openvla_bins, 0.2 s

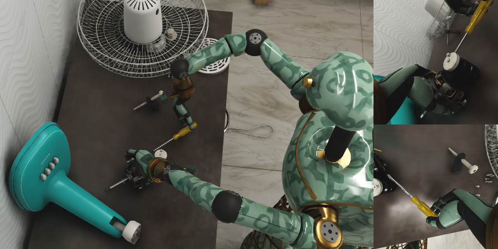R 7 5 1800, 40 89 23, -36 -8 93, 12, tips 12 26 104, 17 50 106, 3 51 105. L -131 126 1735, -31 47 83, 57 79 -23, 71, tips 10 2 104, 17 -83 106, 3 -80 106. Camera 1615, 3 -50 -86

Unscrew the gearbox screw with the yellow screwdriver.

126 131 128 128 128 128 2 128 128 128 128 128 128 128 128 128 128 128 128 128 128 128 179 128 128 128 128 128 128 128 128 128
